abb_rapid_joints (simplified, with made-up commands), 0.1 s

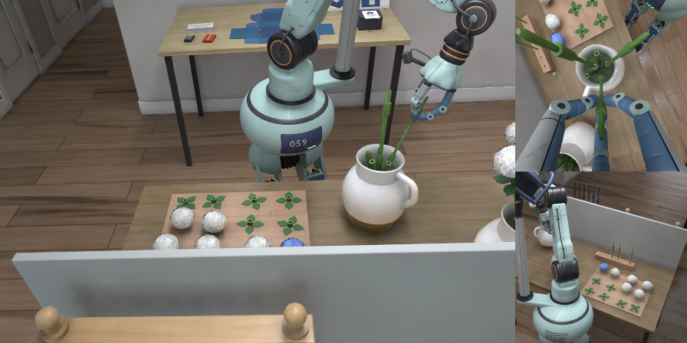R joints -34 18 96 -18 75 -68, 390 185 347, -7 -33 -94, -33 90 -29, 7, tips 0 -12 146, 11 6 146, -9 5 145. Torso joints 285. Base. Camera 1179 -424 930, -76 18 -63, 28 96 -6
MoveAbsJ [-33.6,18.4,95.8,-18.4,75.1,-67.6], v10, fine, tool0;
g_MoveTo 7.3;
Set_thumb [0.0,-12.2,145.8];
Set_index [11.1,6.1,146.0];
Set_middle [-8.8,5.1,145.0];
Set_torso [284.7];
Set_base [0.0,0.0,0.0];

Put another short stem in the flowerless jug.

MoveAbsJ [-33.5,18.5,96.7,-18.5,74.2,-67.4], v40, fine, tool0;
g_MoveTo 0.0;
Set_thumb [1.0,4.9,135.8];
Set_index [-8.9,-9.8,130.0];
Set_middle [6.3,-3.7,135.0];
